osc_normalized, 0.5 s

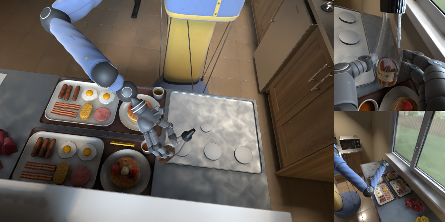R 824 -164 174, 57 63 -53, 82 -43 38, 52, tips 0 -39 176, 15 35 178, -15 36 178. Base. Camera 1116 -227 938, -51 6 -86, -1 100 7

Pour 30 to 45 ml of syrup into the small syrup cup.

[0.328, 0.142, -0.043, 0.493, 0.109, -0.247, 0.51, 0.000, 0.000, 0.000, 0.000, 0.000, 0.000, 0.000, 0.000, 0.000, 0.000, 0.000, 0.000]
